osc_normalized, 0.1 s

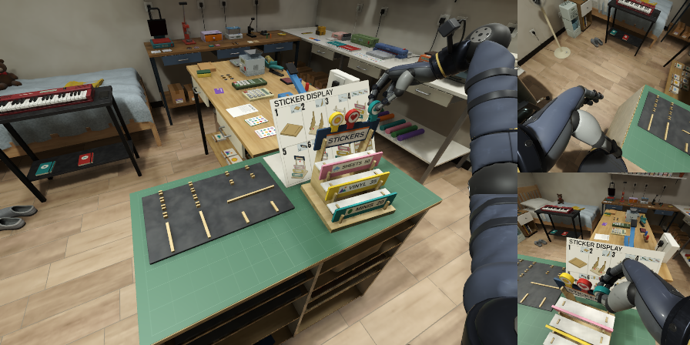R 573 -526 304, 1 54 -84, 100 -2 0, 7, tips 15 36 124, 22 58 125, 5 58 125, -10 43 56, -22 41 51. L 376 333 361, 24 -58 -78, -59 -72 36, 96, tips 15 12 123, 21 -106 124, 4 -106 125, -13 -107 122, -28 -104 102. Base. Head -20 41. Camera 131 -29 572, 71 -25 -66, -34 -94 0

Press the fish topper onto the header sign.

[0.020, 0.001, -0.004, 0.000, 0.000, 0.000, 1.00, 0.000, 0.000, 0.000, 0.000, 0.000, 0.000, 0.000, 0.000, 0.000, 0.000, 0.000, 0.000, 0.000, 0.000, 0.000, 0.000, 0.000, 0.000, 0.000, 0.000, 0.000, -1.00, 0.000, 0.000, 0.000, 0.000, 0.000, 0.000, 0.000, 0.000, 0.000, 0.000, 0.000, 0.000, 0.000, 0.000, 0.000, 0.000, 0.000, 0.000, 0.000, 0.000]
